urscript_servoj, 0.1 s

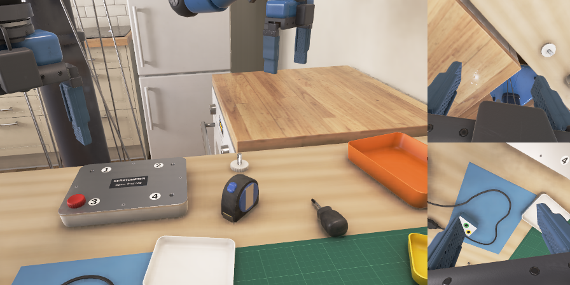R joints 4 32 81 0 -112 -4, 608 -257 206, 0 0 -100, 0 100 0, 94. L joints 3 28 86 0 -115 -3, 589 246 205, 0 0 -100, 0 -100 0, 94. Torso joints 817. Base. Camera 984 -314 371, -67 58 -47, 67 74 -4
servoj([0.0784, 0.5526, 1.4099, 0.0000, -1.9627, -0.0784]) # right
rq_move(0) # right
servoj([0.0588, 0.4974, 1.5033, -0.0002, -2.0006, -0.0589]) # left
rq_move(0) # left
set_torso([0.817])
set_base([0.000, 0.000, 0.0000])

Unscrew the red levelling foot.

servoj([0.0671, 0.5052, 1.4717, 0.0003, -1.9763, 0.0726]) # right
servoj([0.0584, 0.4945, 1.5107, -0.0003, -2.0042, -0.0585]) # left
